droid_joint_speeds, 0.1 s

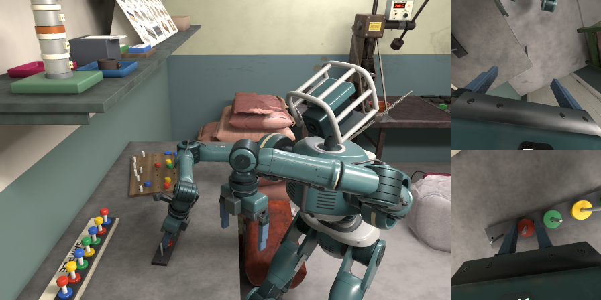R joints 92 51 -90 104 -108 98 110, 495 -289 27, 18 -30 -94, -85 -53 0, 35. L joints 124 12 -102 67 -58 99 -126, 492 43 232, 0 0 -100, 0 100 0, 110. Torso joints 238. Base. Camera 1004 509 752, -64 -66 -40, -72 70 0

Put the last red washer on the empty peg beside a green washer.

[-0.02, 0.00, -0.01, -0.01, -0.02, -0.02, 0.00, 0.55, 0.00, -0.01, 0.00, -0.01, 0.00, 0.00, -0.01, 0.00, 0.000, 0.000, 0.000, 0.00]
